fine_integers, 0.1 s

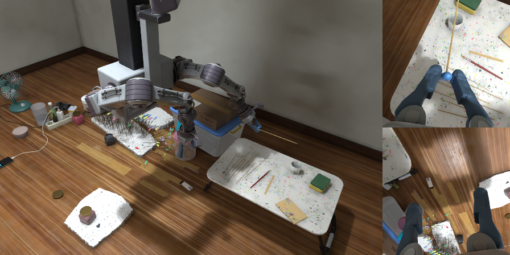R 312 -4 492, 0 0 -100, 0 -100 0, 72. L 426 397 457, 65 26 -71, 29 -95 -8, 13. Base. Camera 946 -677 1306, -54 59 -60, 73 68 2
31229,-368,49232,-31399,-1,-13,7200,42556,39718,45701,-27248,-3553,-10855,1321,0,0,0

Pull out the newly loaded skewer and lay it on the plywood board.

31149,-473,49225,-31416,-1,-3,7200,42463,39601,45668,-27258,-3550,-10871,887,4893,-567,-1074
